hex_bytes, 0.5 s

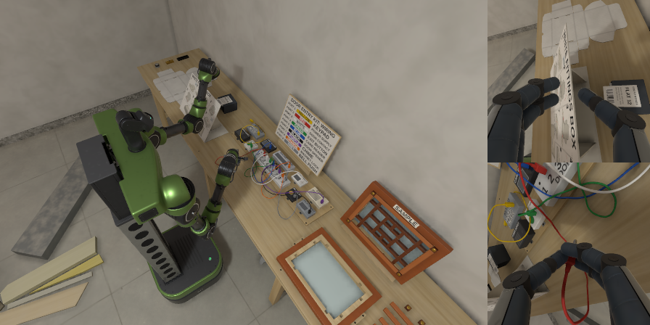R -36 1210 978, 20 81 54, -7 57 -82, 0, tips 0 -9 145, 12 -1 143, -12 13 146. L -244 1018 1493, -46 71 54, 88 28 38, 23, tips 0 20 146, 12 -20 147, -12 -19 147. Base. Camera 1360, 0 79 62, 100 0 0

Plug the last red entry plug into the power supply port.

83C6EF671800800800FFF80080080080080080080080080093F77369F800800800D1F800800800800800800800800800800800800
